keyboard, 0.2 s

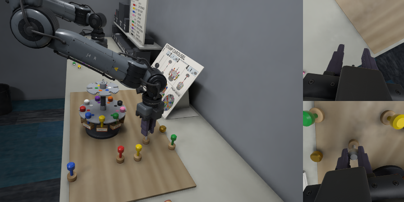R 39 469 627, 0 100 0, -74 0 -67, 21. L -241 366 1038, 0 100 0, -48 0 -88, 40. Base. Camera 537, 5 48 88, 99 -11 0

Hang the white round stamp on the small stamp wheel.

R> r16 x21
